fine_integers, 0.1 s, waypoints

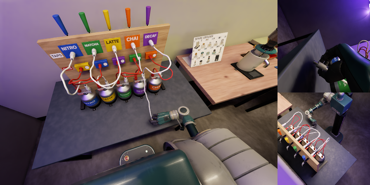R 299 -180 28, 45 54 -71, -33 84 43, 11, tips 15 35 124, 24 61 125, 6 61 125, -10 42 56, -22 42 51. Base. Head -16 56. Camera 119 -24 720, 54 -15 -83, -28 -96 0
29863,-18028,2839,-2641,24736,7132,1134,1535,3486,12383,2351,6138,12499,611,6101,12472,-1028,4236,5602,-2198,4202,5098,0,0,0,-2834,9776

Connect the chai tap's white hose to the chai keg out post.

29551,-18676,4495,-2779,24628,7062,50,1793,6273,11131,2129,4662,11914,550,4657,11773,-965,4131,5703,-2159,4201,5091,58,-27,-10,-2828,9774
